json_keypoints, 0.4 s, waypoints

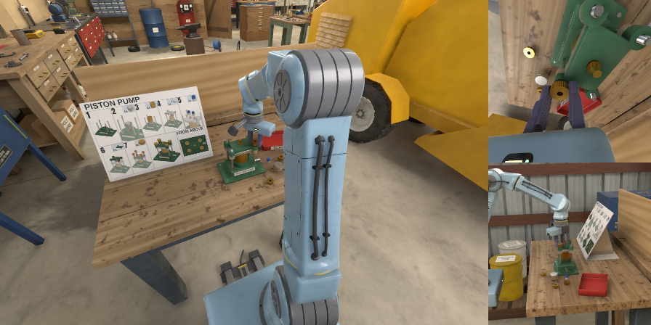R 526 -87 153, 0 0 -100, 81 58 0, 26. Base. Camera 17 153 573, 67 -28 -69, -38 -92 0
{"arm": {"points": [525.3, -87.6, 272.6, 506.7, -100.9, 152.5, 544.4, -74.0, 152.7]}, "base": [0.0, 0.0, 0.000]}

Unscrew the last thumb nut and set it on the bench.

{"arm": {"points": [514.5, -80.7, 272.7, 513.3, -100.4, 152.8, 516.7, -62.8, 152.5]}, "base": [0.2, 0.0, 0.000]}
